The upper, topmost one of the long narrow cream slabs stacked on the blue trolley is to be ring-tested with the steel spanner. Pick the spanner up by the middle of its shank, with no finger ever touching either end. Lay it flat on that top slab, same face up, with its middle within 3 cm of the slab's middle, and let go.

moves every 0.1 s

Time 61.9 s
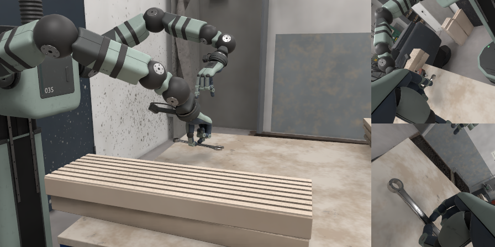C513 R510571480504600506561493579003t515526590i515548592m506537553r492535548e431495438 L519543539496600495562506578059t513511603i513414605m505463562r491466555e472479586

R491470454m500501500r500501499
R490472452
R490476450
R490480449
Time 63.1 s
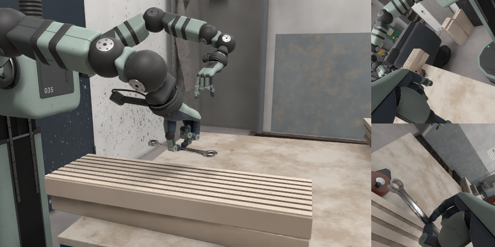C513 R499555416504600505561493579004t515526590i515548592m506538553r492536547e417496419 L518543539496600495562506578059t513511603i513414605m505463562r491466555e472479586

R493509467
R495512478
R497513490
R498511497
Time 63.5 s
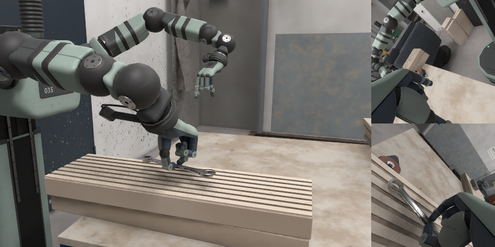C513 R498560405504600505561493579004t515527590i515548592m506538553r492536547e420506419 L518543539496600495562506578059t513511603i513414605m505463562r491466555e472479586

R498505501
hold
R497499502
hold
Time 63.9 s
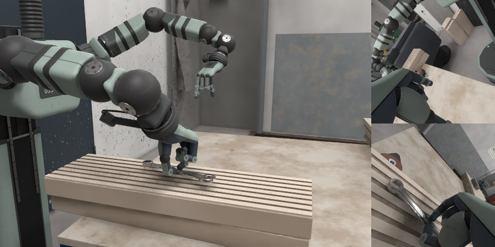C513 R498562405504600505561493579004t515527590i515548592m506538553r492536547e420507419 L518543539496600495562506578059t513511603i513414605m505463562r491466555e472479586

hold
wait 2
R498499502
hold
R498498502
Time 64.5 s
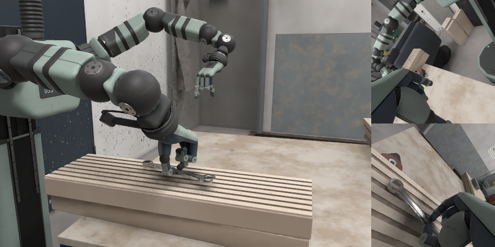C513 R498562405504600505561493579004t515527590i515548592m506538553r492536547e420507419 L518543539496600495562506578059t513511603i513414605m505463562r491466555e472479586

hold
R497499502
hold
R497501501
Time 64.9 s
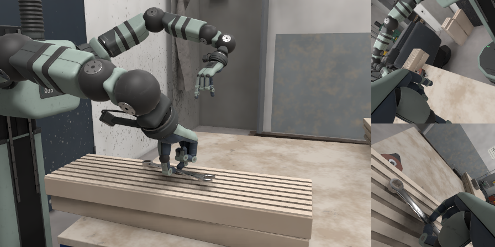C513 R498562405504600505561493579004t515527590i515548592m506538553r492536547e420506419 L518543539496600495562506578059t513511603i513414605m505463562r491466555e472479586

R498503501
R498504501
R498505502
R498505502
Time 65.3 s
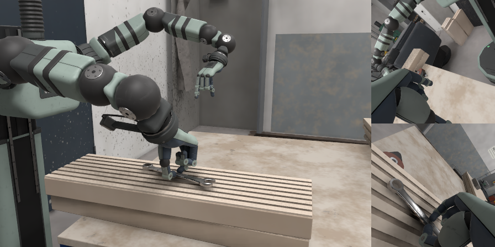C513 R498564405504600505561493579004t515527590i515548592m506538553r492536547e420508419 L518543539496600495562506578059t513511603i513414605m505463562r491466555e472479586

R498505501t499505498r500501499
R498504501
R498499501
hold
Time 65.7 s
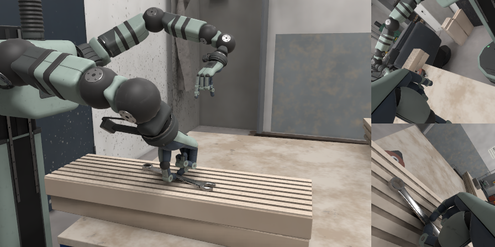C513 R498565405504600505561493579004t514526590i515548592m506538553r492537546e420509419 L518543539496600495562506578059t513511603i513414605m505463562r491466555e472479586

R498499501
hold
hold
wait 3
R497500501
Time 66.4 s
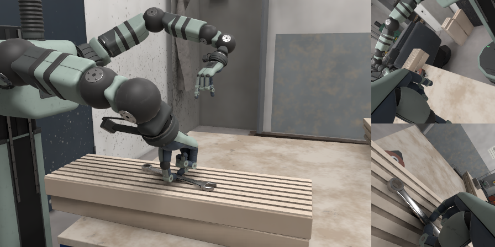C513 R498565405504600505561493579004t514526590i515548592m506538553r492537546e420509419 L518543539496600495562506578059t513511603i513414605m505463562r491466555e472479586

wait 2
R498500502
hold
Rt500504498i501495497
Rt500501499i500498499
Rt500499500i500501500
hold
Rt500499500i500502500
R498500501t500498500
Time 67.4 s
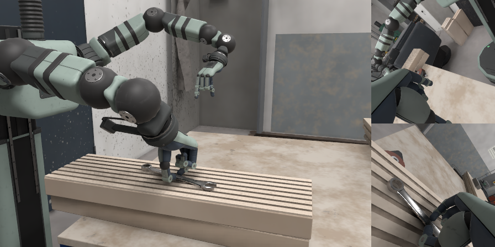C513 R498565405504600505561493579006t514525590i515549592m506538553r492537546e420508419 L518543539496600495562506578059t513511603i513414605m505463562r491466555e472479586

Rt500496500i500504500
Rt500493501i499508500m500499503r500499503
Rt500495500m500500505r500499504
Ri499505500m500500505r500499504
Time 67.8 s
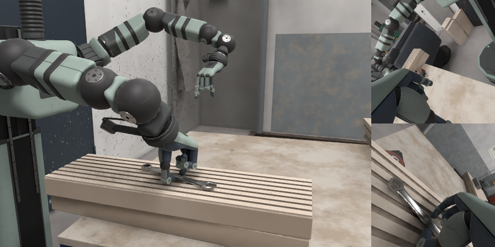C513 R498565405504600505561493579014t514520590i515556592m506537556r492536549e420509419 L518543539496600495562506578059t513511603i513414605m505463562r491466555e472479586

Rt500498500m500500505r500499505
R498495501t500498500i500503500m500499504r500499504
R497489501i500503500m500499504r500499504
R497482501t499495500i499506500
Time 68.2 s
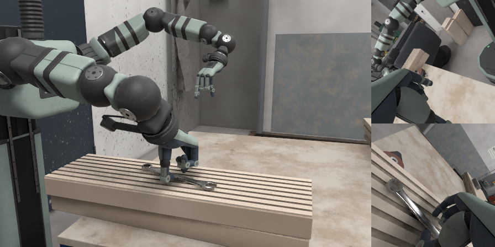C513 R498563405504600505561493579018t514518590i514559592m506537561r492534554e420507419 L518543539496600495562506578059t513511603i513414605m505463562r491466555e472479586

R497477501t499493501i499508500
R496470503t499490503i499510501
R493464504t499489507i499511505r500500501
R486460507t500488510i500510508
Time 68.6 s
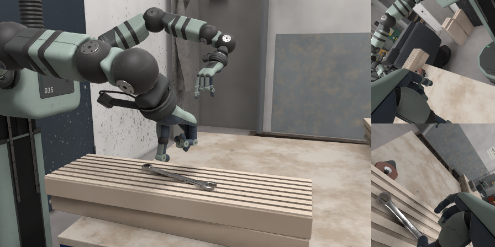C513 R497552406504600505561493579033t513508594i513570594m506537562r492534555e417499418 L519543539496600495562506578059t513511603i513414605m505463562r491466555e472479586

R480461510t500489511i500511512
R478467511t501489507i500509509
R479475511t501491503i500509504
R484483508t500494500i500507499
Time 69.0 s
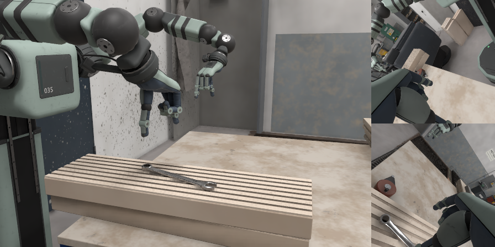C513 R489538410504600505561493579054t513494604i513584605m506537562r492534556e407484416 L518543539496600495562506578059t513511603i513414605m505463562r491466555e472479586

R489489505t499496499
R494495503
hold
hold
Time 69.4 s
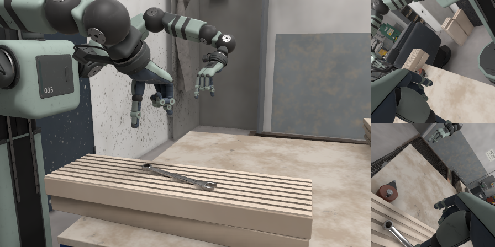C513 R486535411504600505561493579059t513490603i513587604m506537562r492534556e404481416 L518543539496600495562506578059t513511603i513414605m505463562r491466555e472479586

hold
hold
hold
R499499500
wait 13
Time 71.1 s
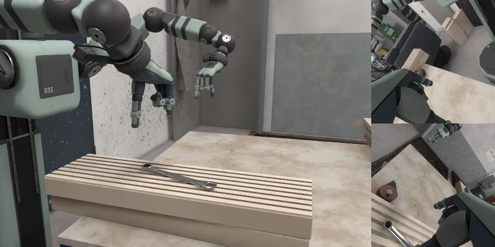C513 R486535411504600505561493579060t512490603i513587604m506537562r492534556e404481416 L518543539496600495562506578059t513511603i513414605m505463562r491466555e472479586

hold
hold
hold
hold
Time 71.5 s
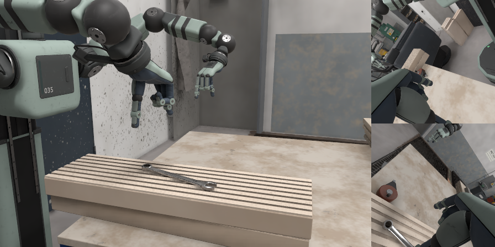C513 R486535411504600505561493579060t512490603i513587604m506537562r492534556e404481416 L518543539496600495562506578059t513511603i513414605m505463562r491466555e472479586

hold
hold
hold
hold
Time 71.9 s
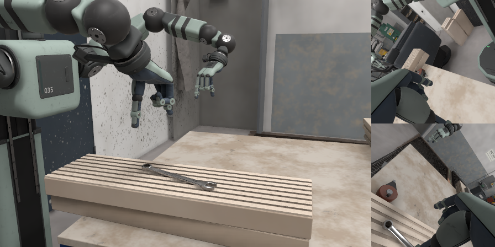C513 R486535411504600505561493579060t512490603i513587604m506537562r492534556e404481416 L518543539496600495562506578059t513511603i513414605m505463562r491466555e472479586

done
